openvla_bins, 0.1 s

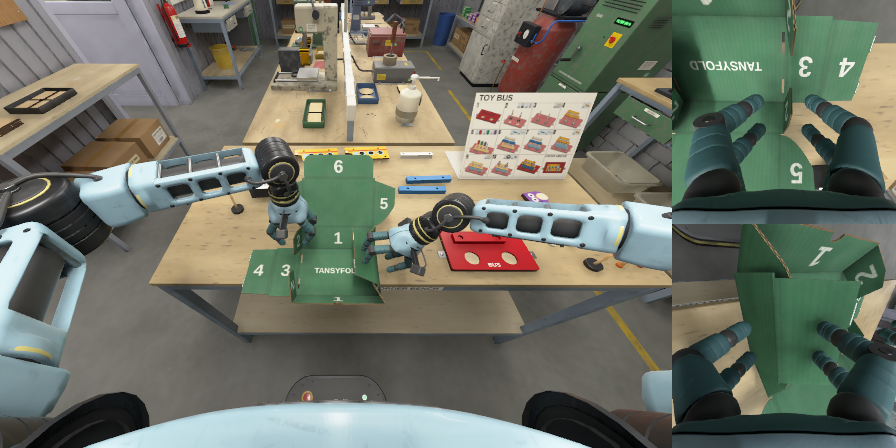R 105 90 577, -55 51 65, -83 -35 -43, 64, tips 19 -40 124, 19 40 123, -19 40 124, -19 -40 124. L -105 28 570, 0 62 79, -100 0 0, 42, tips 19 29 131, 19 -29 131, -19 -29 131, -19 29 131. Base. Head 0 52. Camera 1446, 0 -62 -79

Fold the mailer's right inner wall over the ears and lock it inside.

128 128 128 128 128 128 145 128 128 128 128 128 128 128 128 128 128 128 128 128 140 128 128 129 129 96 128 128 128 128 128 128 128 128 128 128 128 128 128 128 128 128 128
